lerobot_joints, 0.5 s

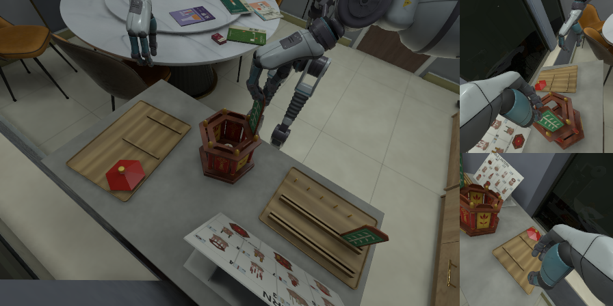R joints 122 87 -107 128 75 -51 21, 565 -360 252, 0 0 -100, 91 41 0, 38, tips 22 29 153, 34 87 155, 9 88 155. L joints 137 55 -113 134 72 -46 44, 552 70 337, 5 -5 -100, -71 70 -7, 0, tips 22 -48 153, 34 -68 154, 8 -66 155. Torso joints 498. Base. Camera 970 216 704, -48 -24 -85, -57 81 9
{"right_j1.pos": 122.4, "right_j2.pos": 87.1, "right_j3.pos": -106.7, "right_j4.pos": 127.8, "right_j5.pos": 74.9, "right_j6.pos": -50.7, "right_j7.pos": 21.3, "right_grip.pos": 32, "right_thumb_x.pos": 21.7, "right_thumb_y.pos": 28.9, "right_thumb_z.pos": 152.8, "right_index_x.pos": 33.8, "right_index_y.pos": 86.7, "right_index_z.pos": 154.6, "right_middle_x.pos": 9.1, "right_middle_y.pos": 87.6, "right_middle_z.pos": 154.6, "left_j1.pos": 136.9, "left_j2.pos": 55.4, "left_j3.pos": -113.0, "left_j4.pos": 134.3, "left_j5.pos": 72.4, "left_j6.pos": -46.2, "left_j7.pos": 44.0, "left_grip.pos": 0, "left_thumb_x.pos": 21.8, "left_thumb_y.pos": -48.2, "left_thumb_z.pos": 153.1, "left_index_x.pos": 34.3, "left_index_y.pos": -67.6, "left_index_z.pos": 154.3, "left_middle_x.pos": 8.0, "left_middle_y.pos": -66.2, "left_middle_z.pos": 154.7, "t1.pos": 498.4, "forward.pos": 0.0, "left.pos": 0.0, "turn_left.pos": 0.0}

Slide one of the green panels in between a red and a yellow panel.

{"right_j1.pos": 122.4, "right_j2.pos": 87.1, "right_j3.pos": -106.7, "right_j4.pos": 127.9, "right_j5.pos": 75.0, "right_j6.pos": -50.8, "right_j7.pos": 21.4, "right_grip.pos": 32, "right_thumb_x.pos": 21.7, "right_thumb_y.pos": 29.0, "right_thumb_z.pos": 152.8, "right_index_x.pos": 33.2, "right_index_y.pos": 86.4, "right_index_z.pos": 154.1, "right_middle_x.pos": 9.1, "right_middle_y.pos": 87.7, "right_middle_z.pos": 154.7, "left_j1.pos": 131.1, "left_j2.pos": 54.6, "left_j3.pos": -115.7, "left_j4.pos": 134.8, "left_j5.pos": 61.4, "left_j6.pos": -44.1, "left_j7.pos": 48.6, "left_grip.pos": 0, "left_thumb_x.pos": 24.5, "left_thumb_y.pos": -73.1, "left_thumb_z.pos": 143.1, "left_index_x.pos": 30.9, "left_index_y.pos": -57.3, "left_index_z.pos": 149.8, "left_middle_x.pos": 7.2, "left_middle_y.pos": -52.6, "left_middle_z.pos": 147.7, "t1.pos": 498.1, "forward.pos": 0.1, "left.pos": 0.1, "turn_left.pos": 0.0}
